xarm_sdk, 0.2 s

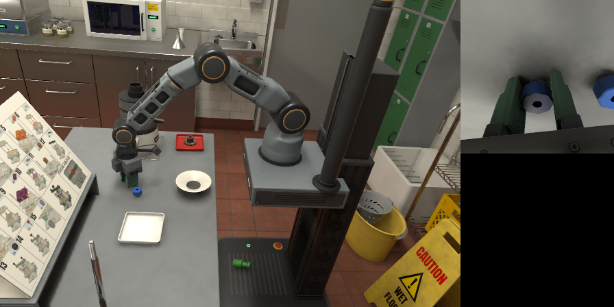R 580 76 838, -1 1 -100, -61 79 1, 29. Base. Camera 356 991 1555, -10 -84 -54, -99 6 9
arm.set_servo_cartesian([580.5, 76.3, 837.7, 179.3, 0.1, -142.2])
arm.set_gripper_position(263)
base.move(0.0, 0.0, 0.0)

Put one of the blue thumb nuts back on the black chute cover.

arm.set_servo_cartesian([581.0, 73.9, 862.9, 179.3, 0.2, -140.9])
arm.set_gripper_position(4)
